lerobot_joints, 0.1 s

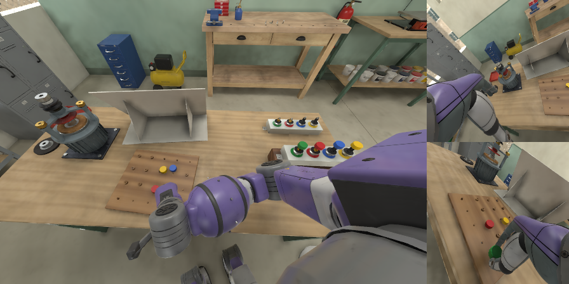R joints 54 16 -84 124 -5 -105 80, 312 51 61, 0 0 -100, 100 6 0, 13, tips 15 28 124, 16 67 125, 6 44 64, -10 42 56. L joints 81 116 -31 128 106 -69 23, 339 382 429, 0 0 -100, -100 0 0, 96, tips 15 12 123, 21 -106 124, 4 -106 125, -12 -107 122. Torso joints 450. Base. Head -24 53. Camera 146 -30 567, 55 -25 -80, -41 -91 0
{"right_j1.pos": 54.1, "right_j2.pos": 16.3, "right_j3.pos": -84.3, "right_j4.pos": 123.9, "right_j5.pos": -5.0, "right_j6.pos": -104.9, "right_j7.pos": 80.3, "right_grip.pos": 14, "right_thumb_x.pos": 15.3, "right_thumb_y.pos": 27.5, "right_thumb_z.pos": 124.1, "right_index_x.pos": 15.8, "right_index_y.pos": 67.1, "right_index_z.pos": 124.9, "right_middle_x.pos": 6.3, "right_middle_y.pos": 44.0, "right_middle_z.pos": 63.7, "right_ring_x.pos": -10.4, "right_ring_y.pos": 42.0, "right_ring_z.pos": 56.3, "left_j1.pos": 80.6, "left_j2.pos": 116.4, "left_j3.pos": -30.5, "left_j4.pos": 127.5, "left_j5.pos": 105.6, "left_j6.pos": -68.6, "left_j7.pos": 23.2, "left_grip.pos": 100, "left_thumb_x.pos": 15.1, "left_thumb_y.pos": 12.0, "left_thumb_z.pos": 123.1, "left_index_x.pos": 21.1, "left_index_y.pos": -105.7, "left_index_z.pos": 124.2, "left_middle_x.pos": 4.0, "left_middle_y.pos": -106.2, "left_middle_z.pos": 125.3, "left_ring_x.pos": -12.5, "left_ring_y.pos": -106.9, "left_ring_z.pos": 121.5, "t1.pos": 450.0, "forward.pos": 0.0, "left.pos": 0.0, "turn_left.pos": 0.0, "pan.pos": -24.1, "tilt.pos": 53.1}

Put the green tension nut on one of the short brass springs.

{"right_j1.pos": 54.2, "right_j2.pos": 16.3, "right_j3.pos": -84.0, "right_j4.pos": 124.3, "right_j5.pos": -4.7, "right_j6.pos": -105.3, "right_j7.pos": 80.1, "right_grip.pos": 0, "right_thumb_x.pos": 16.1, "right_thumb_y.pos": 40.6, "right_thumb_z.pos": 120.8, "right_index_x.pos": 17.3, "right_index_y.pos": 54.4, "right_index_z.pos": 121.6, "right_middle_x.pos": 6.3, "right_middle_y.pos": 44.4, "right_middle_z.pos": 63.3, "right_ring_x.pos": -10.3, "right_ring_y.pos": 42.0, "right_ring_z.pos": 56.3, "left_j1.pos": 80.6, "left_j2.pos": 116.4, "left_j3.pos": -30.5, "left_j4.pos": 127.5, "left_j5.pos": 105.6, "left_j6.pos": -68.6, "left_j7.pos": 23.2, "left_grip.pos": 100, "left_thumb_x.pos": 15.1, "left_thumb_y.pos": 12.0, "left_thumb_z.pos": 123.1, "left_index_x.pos": 21.1, "left_index_y.pos": -105.7, "left_index_z.pos": 124.2, "left_middle_x.pos": 4.0, "left_middle_y.pos": -106.2, "left_middle_z.pos": 125.3, "left_ring_x.pos": -12.5, "left_ring_y.pos": -106.9, "left_ring_z.pos": 121.5, "t1.pos": 450.0, "forward.pos": -0.1, "left.pos": 0.2, "turn_left.pos": 0.0, "pan.pos": -24.2, "tilt.pos": 53.1}
